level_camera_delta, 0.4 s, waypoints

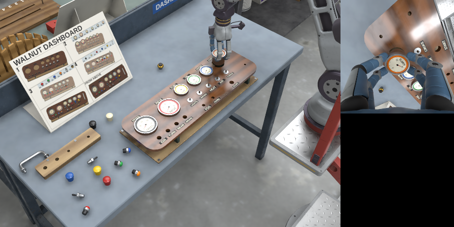R 197 1063 1289, 0 100 -1, 22 -1 -97, 39, tips 19 -27 146, 18 28 146, -18 30 146, -18 -29 146. Base. Camera 1184, 0 74 67, 100 0 0

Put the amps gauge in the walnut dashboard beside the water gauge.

R501510501500499501485t499518494i502475491m502474492r502524492 B500500500
